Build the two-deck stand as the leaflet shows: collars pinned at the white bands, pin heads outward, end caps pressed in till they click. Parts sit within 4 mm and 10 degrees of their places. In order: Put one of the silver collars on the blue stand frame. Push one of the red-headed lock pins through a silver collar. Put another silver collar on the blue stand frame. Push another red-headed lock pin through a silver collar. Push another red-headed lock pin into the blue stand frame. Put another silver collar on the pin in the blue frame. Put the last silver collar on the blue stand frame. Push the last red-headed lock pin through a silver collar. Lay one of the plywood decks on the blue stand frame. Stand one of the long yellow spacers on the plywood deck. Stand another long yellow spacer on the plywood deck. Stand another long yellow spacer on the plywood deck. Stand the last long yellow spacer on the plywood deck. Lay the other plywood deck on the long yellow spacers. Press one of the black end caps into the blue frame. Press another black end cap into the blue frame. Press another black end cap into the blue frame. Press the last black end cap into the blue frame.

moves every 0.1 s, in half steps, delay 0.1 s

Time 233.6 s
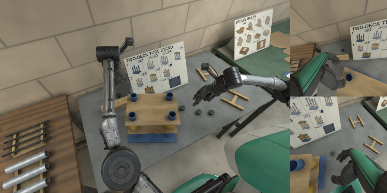C552 R560645354451584476536545582053t515512624i524581625m507581625r490540566l478539560e654620346 L474617363535593494566470431054t515488624i524419625m506419625r490460566l479461559e480600271

R532546521532442487500 L523500542527542530500
R534546520533440484500 L515500528520534525500
R534546520533440484500 L508500514512518513500
R533544518532442487500e555514470 L504500502505506504500
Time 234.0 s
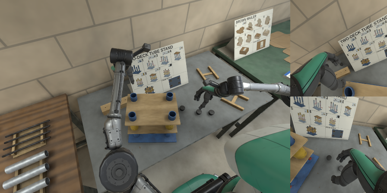C552 R568656359471594480498520598054t515512624i524581625m507581625r490540566l478539560e665625343 L478617373514599504545497411054t515488624i524419625m506419625r490460566l479461559e478602270

R531540515529448489500e554512469 L502500499
R525532514523458491500e540510474
R516520508513476493500
hold
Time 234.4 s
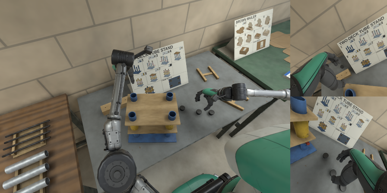C552 R575665363486599492461502592054t515512624i524581625m507581625r490540566l478539560e675628336 L479617373512599506543500410054t515488624i524419625m506419625r490460566l479461559e478602269

hold
hold
hold
B505504500
B512511500
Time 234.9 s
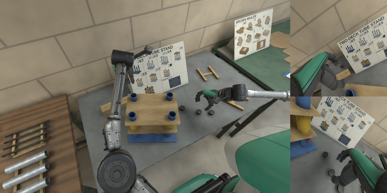C552 R576666363488599494458501591054t515512624i524581625m507581625r490540566l478539560e676629336 L479617373512599506543500410054t515488624i524419625m506419625r490460566l479461559e478602269

R494502502 B520518499
B525523499
B527526499
B527525499
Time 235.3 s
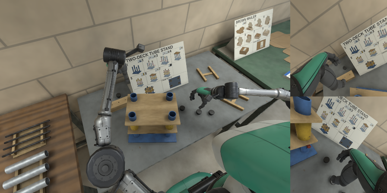C552 R566666367488599494458501591054t515512624i524581625m507581625r490540566l478539560e667629340 L469617377512599506543500410054t515488624i524419625m506419625r490460566l479461559e468602273

B524521499
B517515500
L504498499 B509509500
R505496496501500502500
